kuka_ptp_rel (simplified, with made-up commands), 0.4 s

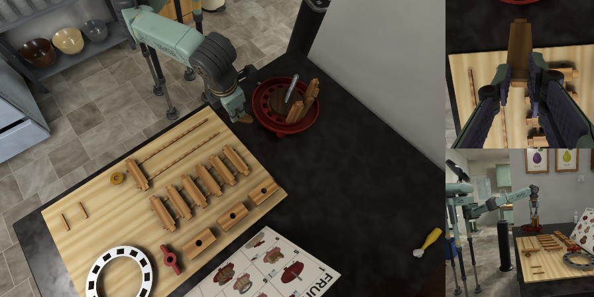R joints 48 104 -79 58 -68 103 -74, 826 -124 970, -1 26 -96, 100 2 -1, 19. Torso joints 589. Base. Camera 1126 -356 1551, -34 22 -91, 53 85 0

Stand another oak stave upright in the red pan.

PTP_REL {A1 -12.82, A2 6.51, A3 -6.91, A4 6.92, A5 -11.15, A6 0.20, A7 -4.96}
GRIP(0.2)
